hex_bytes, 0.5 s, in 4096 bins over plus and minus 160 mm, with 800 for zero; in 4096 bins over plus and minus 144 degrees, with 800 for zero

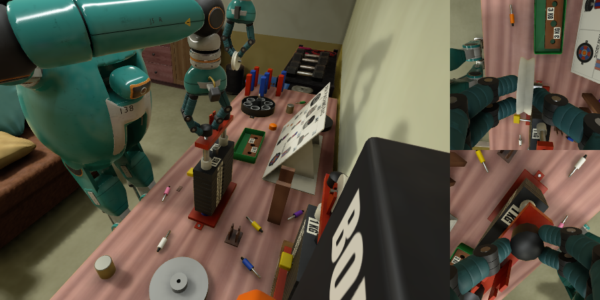R -31 295 494, 1 100 6, -94 3 -34, 23, tips 0 -20 145, 12 20 146, -12 19 146. L 48 209 824, -4 100 2, 92 4 -38, 9, tips 0 13 145, 12 -13 146, -12 -13 146. Base. Camera 623, 3 60 80, 100 -4 0

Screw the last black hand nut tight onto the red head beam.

8017FD867800800800EF3800800800800800800800800800800800800800800800FFF800800800800800800800800800800800800
